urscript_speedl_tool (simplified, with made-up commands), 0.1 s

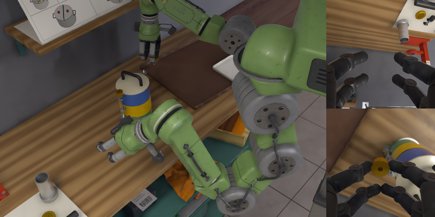R -93 772 1137, -7 100 1, -23 0 -97, 20, tips 18 -18 146, 18 18 146, -18 7 143, -18 -7 143. L -176 721 676, -63 67 41, -54 0 -84, 35, tips 18 26 147, 18 -26 146, -18 -26 146, -18 26 146. Base. Camera 997, -4 67 74, 100 6 0

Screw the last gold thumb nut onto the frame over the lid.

right: speedl(in_tool([-0.119, 0.079, 0.041, -0.01, 0.01, -0.07]), a=5)
right: rq_move(245)
right: set_thumb([0.000, 0.000, 0.000])
right: set_index([0.000, 0.000, 0.000])
right: set_middle([0.000, 0.000, 0.000])
right: set_ring([0.000, 0.000, 0.000])
left: speedl(in_tool([0.000, 0.000, 0.000, 0.00, 0.00, 0.00]), a=5)
left: rq_move(182)
left: set_thumb([0.000, 0.000, 0.000])
left: set_index([0.000, 0.000, 0.000])
left: set_middle([0.000, 0.000, 0.000])
left: set_ring([0.000, 0.000, 0.000])
set_base([0.000, 0.000, 0.00])
